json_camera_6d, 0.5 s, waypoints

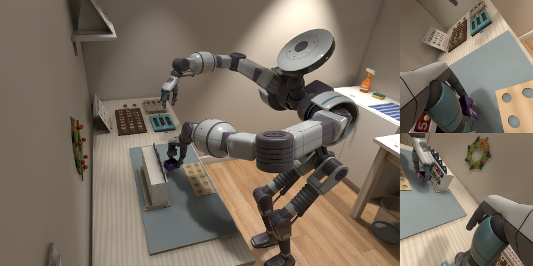R -188 -175 1670, -10 89 45, -59 31 -74, 36, tips 22 19 153, 21 97 155, 9 55 93. L -127 141 1381, -19 90 39, 63 42 -65, 27, tips 21 -25 153, 22 -89 155, 9 -56 79. Base. Camera 909, 5 -86 -51
{"right": {"position": [-0.188, -0.175, 1.670], "rotation": [0.801, 0.337, -0.496, -0.592, 0.312, -0.743], "gripper": 0.036, "thumb": [0.022, 0.019, 0.153], "index": [0.021, 0.097, 0.155], "middle": [0.009, 0.055, 0.093]}, "left": {"position": [-0.127, 0.141, 1.381], "rotation": [0.752, -0.127, 0.647, 0.633, 0.416, -0.653], "gripper": 0.027, "thumb": [0.021, -0.025, 0.153], "index": [0.022, -0.089, 0.155], "middle": [0.009, -0.056, 0.079]}, "base": [0.000, 0.000, 0.000]}

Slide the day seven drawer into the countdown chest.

{"right": {"position": [-0.188, -0.175, 1.670], "rotation": [0.801, 0.337, -0.496, -0.592, 0.313, -0.743], "gripper": 0.036, "thumb": [0.022, 0.019, 0.153], "index": [0.021, 0.097, 0.155], "middle": [0.009, 0.054, 0.092]}, "left": {"position": [-0.139, 0.153, 1.357], "rotation": [0.917, 0.014, 0.400, 0.342, 0.492, -0.801], "gripper": 0.012, "thumb": [0.022, -0.038, 0.151], "index": [0.023, -0.076, 0.152], "middle": [0.009, -0.056, 0.079]}, "base": [0.000, 0.000, 0.000]}
